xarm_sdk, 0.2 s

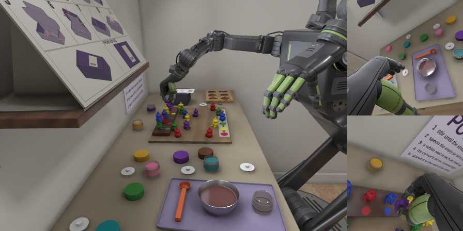R 598 -206 120, -1 1 -100, 76 -65 -1, 7, tips 15 32 124, 16 64 125, 6 45 65, -10 41 58, -22 42 52. L 397 400 273, 0 0 -100, -100 0 0, 96, tips 15 12 123, 21 -106 124, 4 -106 125, -13 -107 122, -28 -104 102. Base. Camera 714 834 458, -12 -92 -37, -99 15 -6
right.set_servo_cartesian([598.5, -205.5, 119.8, -179.4, -0.2, 49.3])
right.set_gripper_position(64)
right.move_thumb(15.1, 32.1, 124.1)
right.move_index(15.7, 64.1, 124.9)
right.move_middle(6.2, 44.5, 64.5)
right.move_ring(-9.7, 41.5, 57.8)
right.move_little(-21.8, 41.6, 52.0)
left.set_servo_cartesian([397.4, 400.2, 272.5, 179.9, -0.1, -90.0])
left.set_gripper_position(850)
left.move_thumb(15.1, 12.0, 123.1)
left.move_index(21.1, -105.6, 124.2)
left.move_middle(4.0, -106.2, 125.3)
left.move_ring(-12.5, -106.9, 121.5)
left.move_little(-28.1, -104.4, 102.2)
base.move(0.0, 0.0, 0.0)

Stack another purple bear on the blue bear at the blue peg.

right.set_servo_cartesian([618.6, -210.9, 120.0, -179.9, -0.5, 34.0])
right.set_gripper_position(0)
right.move_thumb(15.9, 38.8, 122.3)
right.move_index(16.5, 57.5, 123.1)
right.move_middle(6.2, 44.1, 64.8)
right.move_ring(-9.8, 41.6, 57.7)
right.move_little(-21.5, 41.6, 51.8)
left.set_servo_cartesian([397.5, 400.0, 272.6, 179.9, -0.1, -90.0])
base.move(-0.1, -0.1, 0.0)
